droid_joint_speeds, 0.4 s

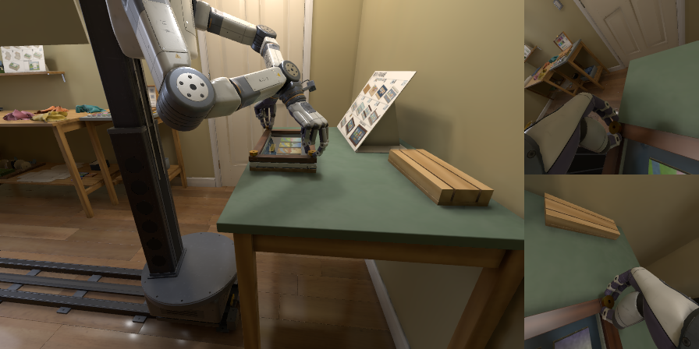R joints 18 31 -43 108 -2 -103 93, 481 -242 865, 0 0 -100, 59 -81 0, 20, tips 17 28 124, 24 64 126, 6 63 126, -10 43 56, -22 42 51. L joints 74 18 -115 97 84 -98 -158, 384 132 866, 0 0 -100, 46 -89 0, 20, tips 14 -28 125, 25 -63 126, 6 -63 126, -10 -43 56, -22 -42 51. Torso joints 808. Base. Camera 303 -887 1078, 4 92 -40, 100 -6 -3

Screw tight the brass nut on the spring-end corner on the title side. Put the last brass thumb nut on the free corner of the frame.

[-0.01, 0.76, -0.20, 0.23, 0.65, 1.51, -1.30, 0.62, -0.005, -0.015, 0.001, -0.002, 0.019, 0.000, 0.000, 0.020, 0.001, 0.001, -0.004, 0.010, -0.001, -0.002, 0.010, -0.20, 0.35, 0.43, -0.27, 0.61, 0.32, 1.12, 0.61, 0.000, 0.016, 0.000, 0.000, -0.022, 0.000, 0.000, -0.021, -0.002, 0.000, 0.006, 0.016, -0.001, 0.003, 0.007, 0.000, 0.000, 0.000, 0.000]
